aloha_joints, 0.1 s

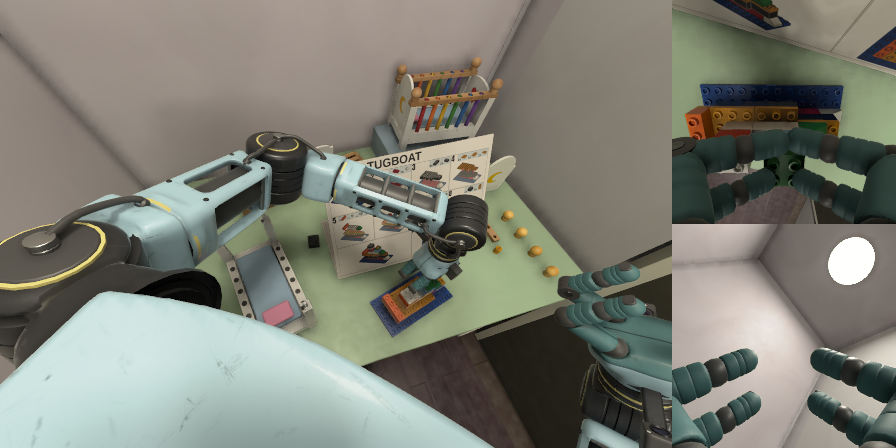R joints -29 10 7 137 -21 64 98, 298 -166 469, 16 50 85, -1 -86 51, 34, tips 19 -25 109, 19 25 109, -19 25 110, -19 -25 110. L joints 69 11 -92 91 -111 85 51, 396 -35 104, 0 0 -100, 86 -51 0, 0, tips 19 9 105, 19 -5 102, -19 -14 109, -19 14 109. Torso joints 731. Base. Head 29 57. Camera 112 33 659, 47 26 -84, 48 -88 0
[1.207, 0.187, -1.606, 1.592, -1.935, 1.482, 0.890, 0.00, 0.019, 0.009, 0.105, 0.019, -0.005, 0.102, -0.019, -0.014, 0.109, -0.019, 0.014, 0.109, -0.498, 0.167, 0.114, 2.394, -0.375, 1.108, 1.704, 0.30, 0.019, -0.025, 0.109, 0.019, 0.025, 0.109, -0.019, 0.025, 0.110, -0.019, -0.025, 0.110, 0.731, 0.000, 0.000, 0.000, 0.499, 1.000]

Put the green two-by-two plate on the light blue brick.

[1.189, 0.185, -1.619, 1.578, -1.954, 1.455, 0.886, 0.10, 0.019, 0.015, 0.109, 0.019, -0.014, 0.108, -0.019, -0.012, 0.108, -0.019, 0.012, 0.108, -0.498, 0.167, 0.114, 2.394, -0.375, 1.108, 1.704, 0.30, 0.019, -0.025, 0.110, 0.019, 0.025, 0.110, -0.019, 0.025, 0.110, -0.019, -0.025, 0.110, 0.731, 0.000, 0.000, 0.000, 0.499, 1.000]
